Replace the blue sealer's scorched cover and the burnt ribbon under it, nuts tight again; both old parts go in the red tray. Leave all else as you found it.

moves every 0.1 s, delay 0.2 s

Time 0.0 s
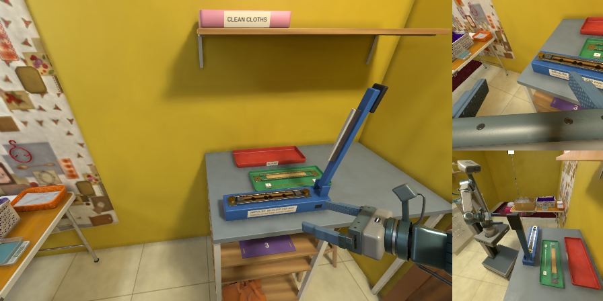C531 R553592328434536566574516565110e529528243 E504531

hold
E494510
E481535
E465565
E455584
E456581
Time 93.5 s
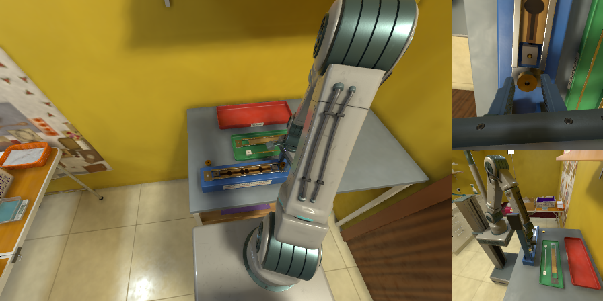C554 R558671354500600500476500597025e544532318 E492554

R500500501500454500500
R500500501500448500500
R500500501500448500500
R500500501500448500500
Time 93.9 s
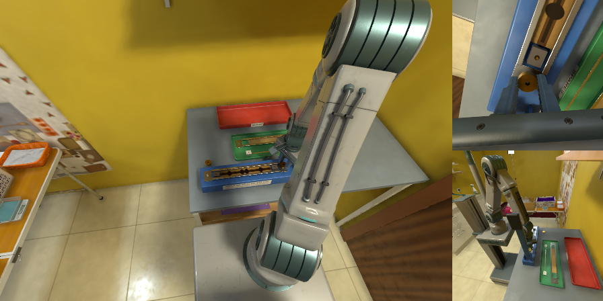C554 R558671354500600500433500574025e550532317 E492554

R500500501500448500500
R500500501500447500500
R500500501500448500500
R500499501500448500500
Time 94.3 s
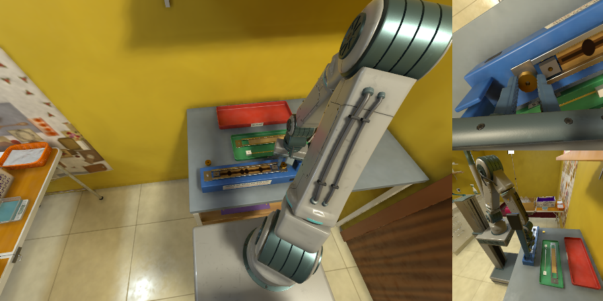C554 R558671354500600500401500511025e556533315 E492554

R500499501500449500500
R500499501500449500500
R499499500500451500500
R499498500500458500500
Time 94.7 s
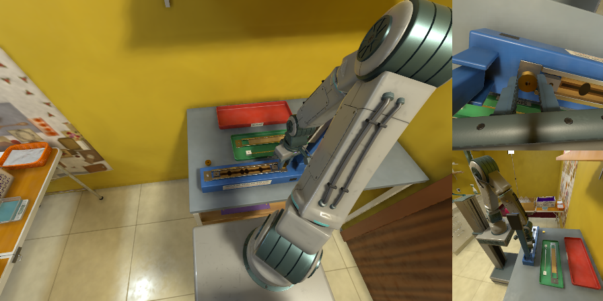C554 R558671354500600500419500441025e562534312 E492554

R500498500500468500500
R500499500500482500500
hold
hold
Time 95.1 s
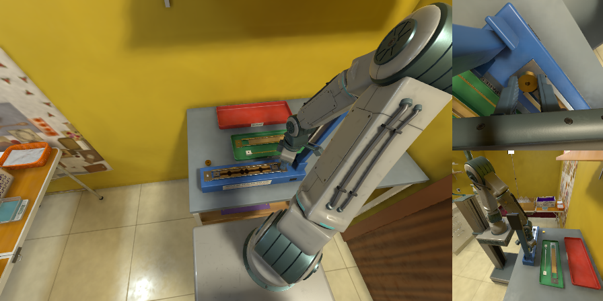C554 R558670354500600500461500408025e566535311 E492554

R500498500
R500496500
R499493500
R497492500
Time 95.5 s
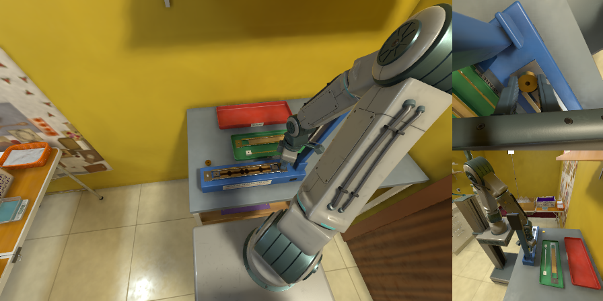C554 R558670354500600500463500407025e566534310 E492554

R489493500
R479495501
R467497509e488500509
R459498518
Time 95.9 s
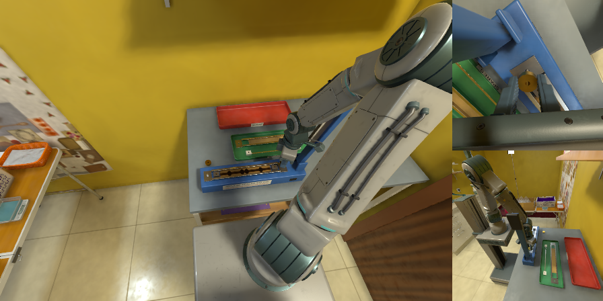C554 R554667355500600500463500407025e563532309 E492554

R454499524
R453500526
R454503526
R455506526
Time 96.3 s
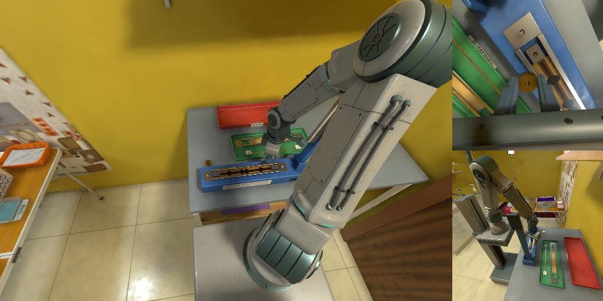C554 R538666362500600500463500407025e556534317 E492554

R456511525
R456516525501499501500
R457520525
R458522525
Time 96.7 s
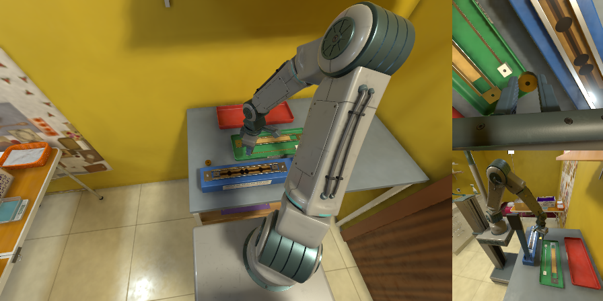C554 R518670374500600500463500407025e548541330 E492554

R457522524
R458522523
R463521521
R471519517
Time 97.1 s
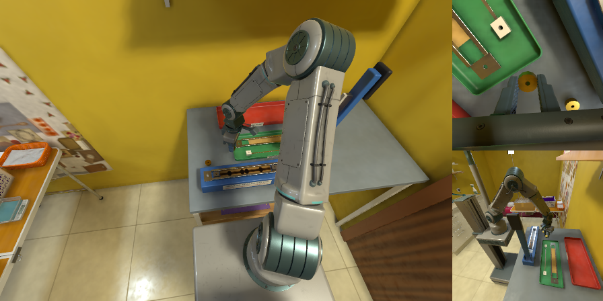C554 R502678382500600500463500407025e537552342 E492554

R482516510
R492513504
R498509501
R500505501
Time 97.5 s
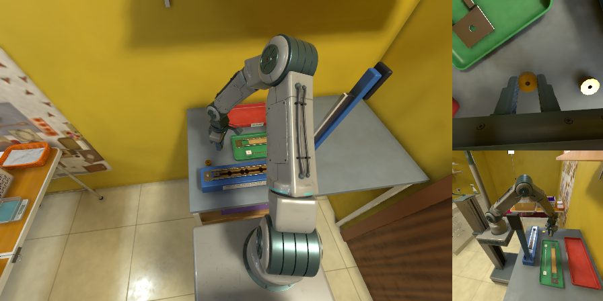C554 R492686388500600500463500407025e531559348 E492554

R500502500
hold
hold
hold
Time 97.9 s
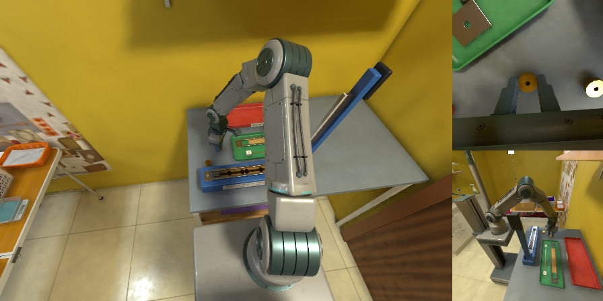C554 R492688389500600500463500407025e530560349 E492554

R500500500500500500521
hold
hold
hold
R501496500
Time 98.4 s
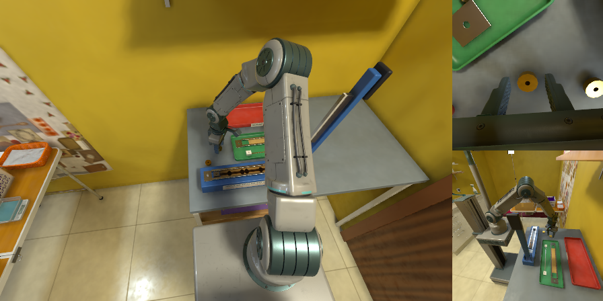C554 R492688389500600500463500407046e530560349 E492554

R501490500
R503482497500499498500
R507476492499498495503e504483488
R514474485499495492507
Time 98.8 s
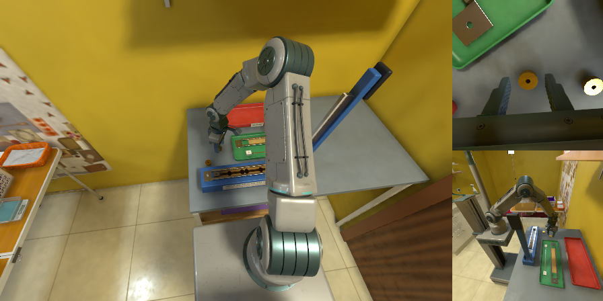C554 R492685388501600500464500407046e531557347 E492554

R522475479498493488500
R526478474498491485504
R527479473498490483500
R528480473498490483505
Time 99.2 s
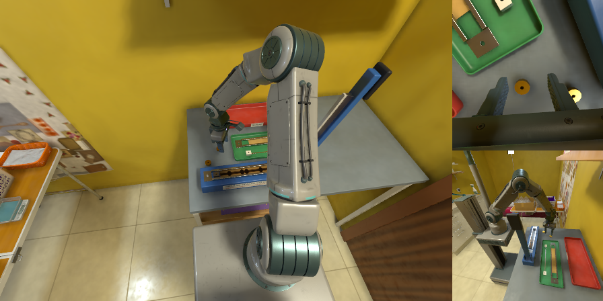C554 R500675380516599499473503404057e530549340 E492554

R528481474498491484500
R528483473498491484500
R527485473498490484500
R527487474498490483500
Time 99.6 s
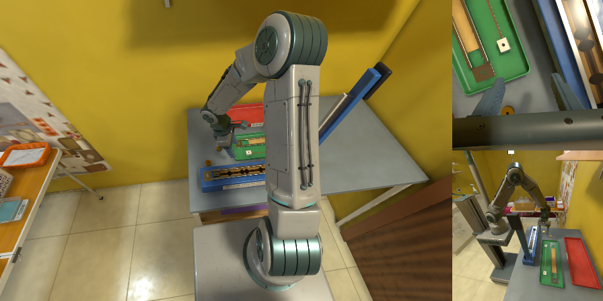C554 R511667369538593500487505401062e525541331 E492554

R527488474498491483500
R527490474498491484500
R526490474498491484500
R523491477498491486500
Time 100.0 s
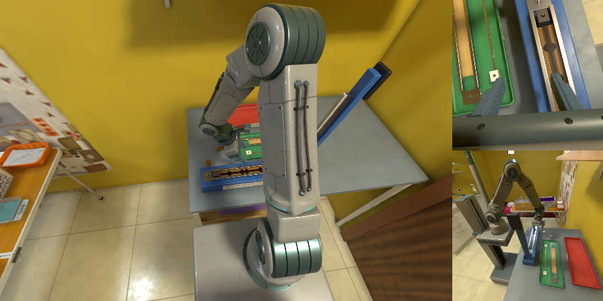C554 R522662358558581504502504400062e520537326 E492554

R517493483498493489500
R511496490499496493500
hold
R501500499
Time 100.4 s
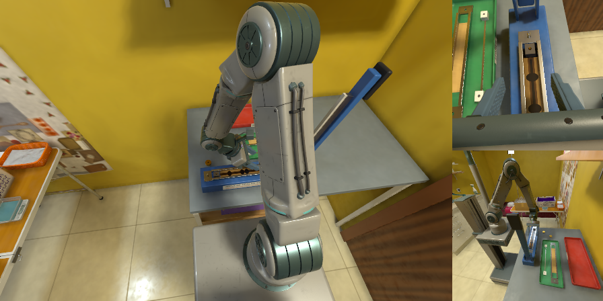C554 R530659351570571509513500401062e517536324 E492554

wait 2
R502504500
R505509500
R509515501
R511520501500501500500
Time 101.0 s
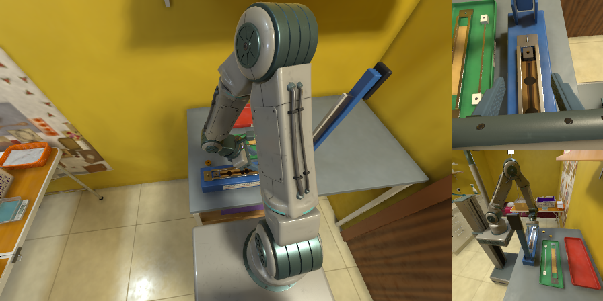C554 R530660351570571509513500401062e517537325 E492554

R510521501
R508519501
R505515501
R503512500e501510511
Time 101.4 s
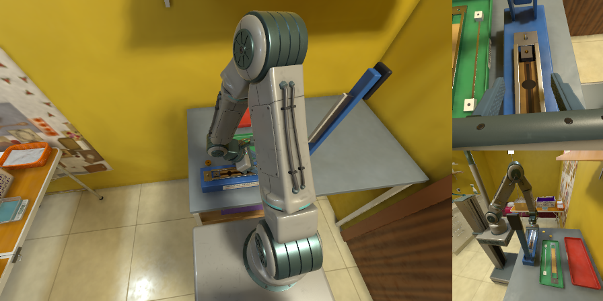C554 R535669351570571508512500401062e516542332 E492554

R501509500
R501506500
hold
hold
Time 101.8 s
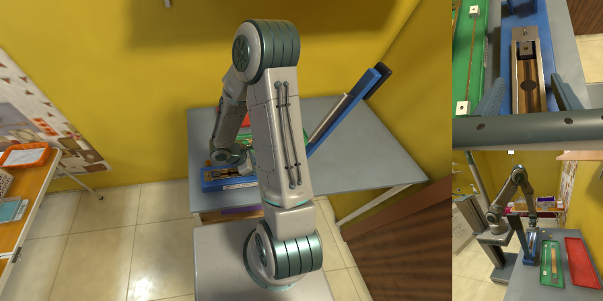C554 R536672351570571508512500401062e516546335 E492554

hold
R500500500500500500496
hold
R500500500500500500473
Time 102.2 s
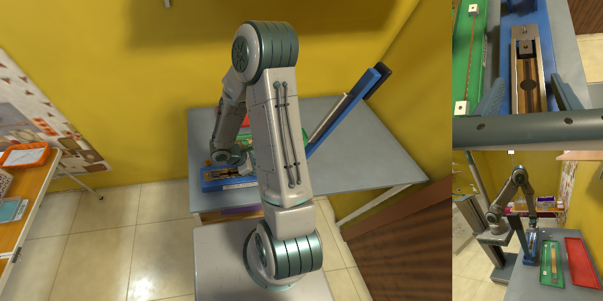C554 R536673351570571508512500401058e516546335 E492554

hold
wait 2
R500498500
R500494500
R500489500
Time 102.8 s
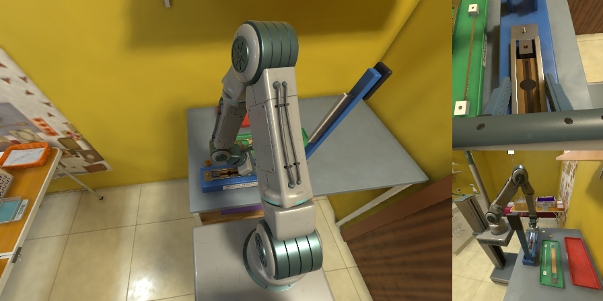C554 R536673351570571508512500401045e516546335 E492554

R500485500
R500484500
R500487500
R501492500
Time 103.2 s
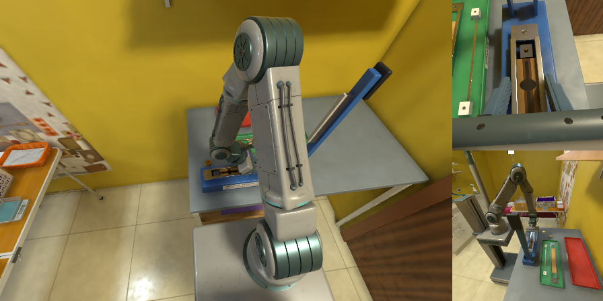C554 R536668351570571508512500401045e518541331 E492554

R501496500
hold
hold
hold
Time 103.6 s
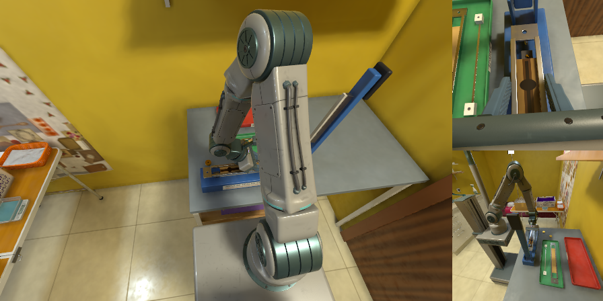C554 R536665351570571508512500401045e518540329 E492554

R502500511
R504499524
R507499540
R508499550
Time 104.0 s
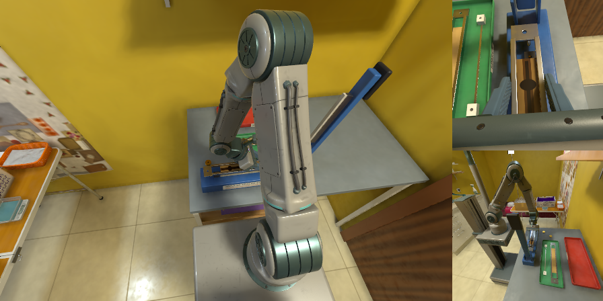C554 R537665356570571508512500401045e519541330 E492554

R509501555
R509503557
R510506557
R509508557e510525524
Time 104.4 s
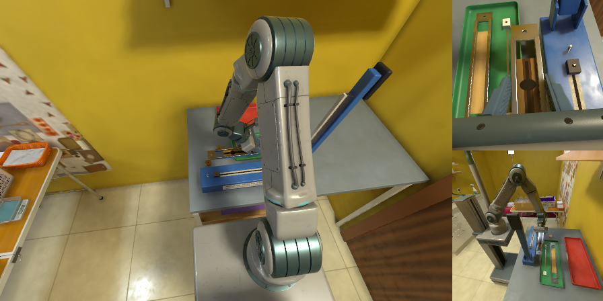C554 R540666377570571508511500401045e523546337 E492554

R510508557
R510508557
R509508557
R509508557
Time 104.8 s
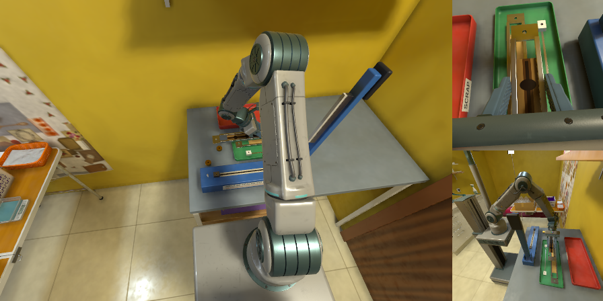C554 R545669400570571508511500401045e526557346 E492554

R509508557
R509508557
R509508557
R509508557
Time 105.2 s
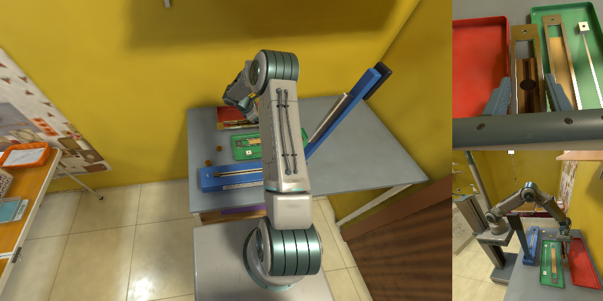C554 R549672423570571508511499401045e528572355 E492554

R508508554
R507508551
R506514541
R504522529
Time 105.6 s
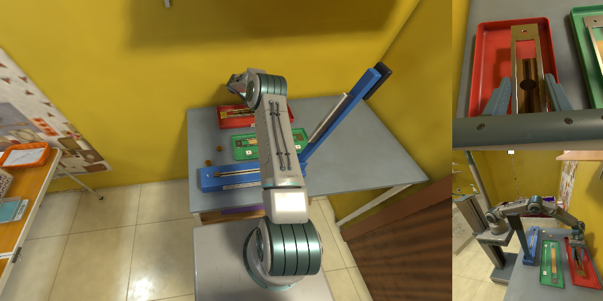C554 R553675445570571508511499401045e527594363 E492554

R502525516
R499522507
R499516501
R499510500
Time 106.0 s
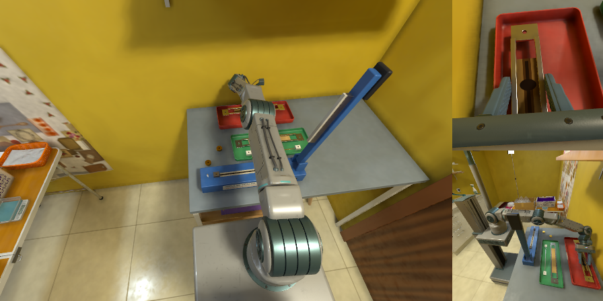C554 R554684453570571508512500401045e525615365 E492554

R500505500
hold
hold
R500500500500500500512
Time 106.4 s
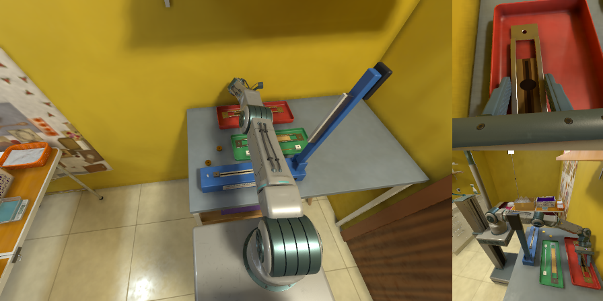C554 R554687453570571509512500401045e524618365 E492554

R500500500
hold
R500495499
R500487499500500500497
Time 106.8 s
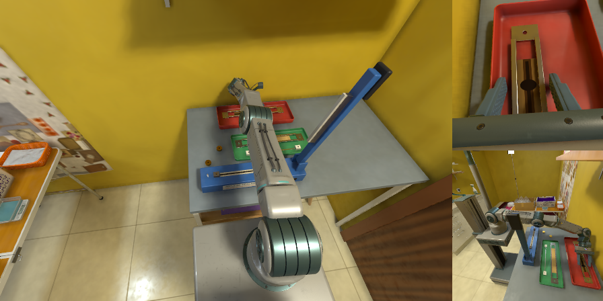C554 R554687453570571509512500401057e524618365 E492554

R499479493
R498477482500500500495e512445497
R498477468e513431492
R496480457e511431487
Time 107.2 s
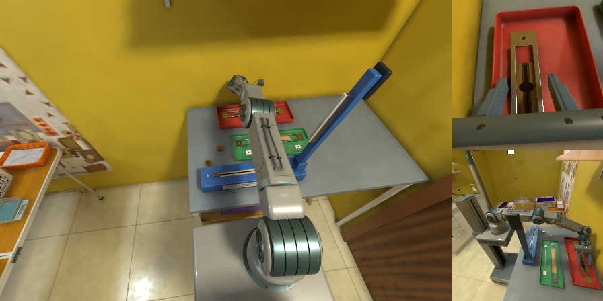C554 R554680450570571509512500401049e527604364 E492554

R496482449499500500495e506434482
R495484445e503441480
R496484445499501500494e501447477
R495484445e500454477
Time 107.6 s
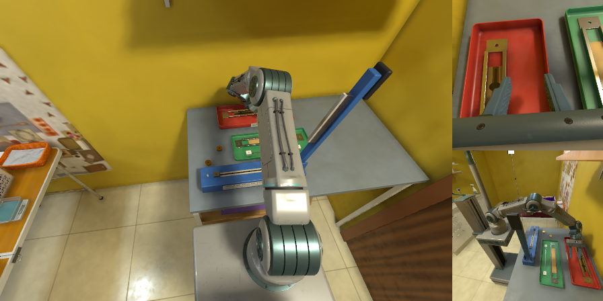C554 R552673431570571509513500401044e530577358 E492554

R495485445499501500495
R495486445
R495488445
R495490445
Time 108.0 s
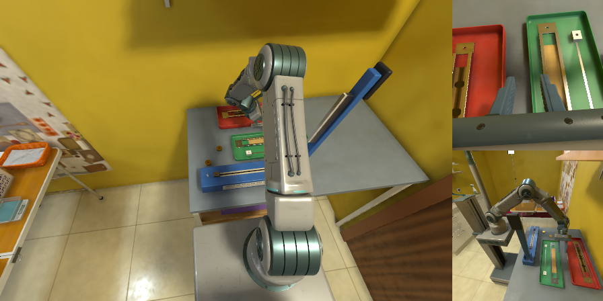C554 R550666409570571509512500401033e529559348 E492554

R495492445
R495493445
R495494444e498477476
R494495444e498479477
